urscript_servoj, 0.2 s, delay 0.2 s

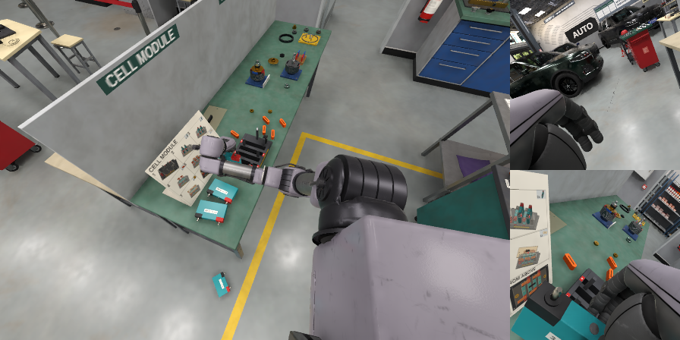R joints 6 28 88 -9 -95 90, 414 -560 1042, 0 0 -100, -8 -100 0, 22, tips 15 28 124, 22 65 126, 5 65 125, -12 43 55, -28 40 51. L joints -57 8 135 0 -23 17, 229 276 1050, 30 -14 -94, -95 -10 -29, 42, tips 15 -18 124, 23 -75 125, 5 -75 125, -13 -76 122, -34 -76 109. Torso joints 682. Base. Camera 173 -66 1779, 10 -51 -86, -98 -19 0
servoj([0.1041, 0.4911, 1.5295, -0.1605, -1.6620, 1.5739]) # right
rq_move(198) # right
set_thumb([0.015, 0.028, 0.124]) # right
set_index([0.022, 0.065, 0.126]) # right
set_middle([0.005, 0.065, 0.125]) # right
set_ring([-0.012, 0.043, 0.055]) # right
set_little([-0.028, 0.040, 0.051]) # right
servoj([-0.9997, 0.1452, 2.3485, -0.0083, -0.3967, 0.3053]) # left
rq_move(144) # left
set_thumb([0.015, -0.018, 0.124]) # left
set_index([0.023, -0.075, 0.125]) # left
set_middle([0.005, -0.075, 0.125]) # left
set_ring([-0.013, -0.076, 0.122]) # left
set_little([-0.034, -0.076, 0.109]) # left
set_torso([0.682])
set_base([0.000, 0.000, 0.0000])

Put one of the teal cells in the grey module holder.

servoj([-0.0024, 0.7184, 1.5068, 0.0883, -1.6290, 1.6901]) # right
rq_move(238) # right
set_thumb([0.017, 0.048, 0.118]) # right
set_index([0.021, 0.053, 0.122]) # right
set_middle([0.005, 0.056, 0.121]) # right
set_little([-0.027, 0.039, 0.051]) # right
servoj([-0.9973, 0.1415, 2.3484, -0.0069, -0.3988, 0.3003]) # left
rq_move(143) # left
set_middle([0.005, -0.074, 0.125]) # left
set_base([0.000, 0.000, -0.0003])
